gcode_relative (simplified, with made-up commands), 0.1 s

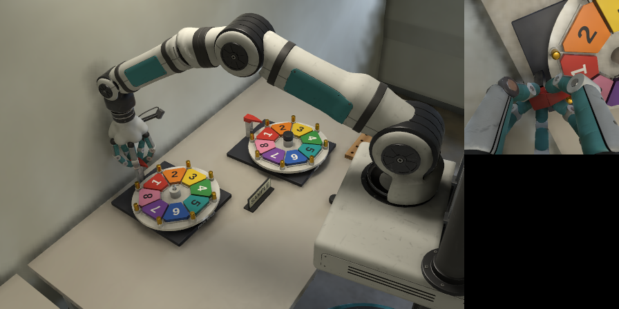R 761 2 104, 0 0 -100, -10 99 0, 23, tips 0 -17 146, 21 -8 145, 12 19 146, -10 15 146, -19 -6 145. Base. Camera 13 726 912, 40 -67 -63, -89 -46 -7

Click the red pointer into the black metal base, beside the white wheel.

G91 G1 X-0.3 Y0.0 Z-2.1 A0.0 B0.0 C0.0 S7.9
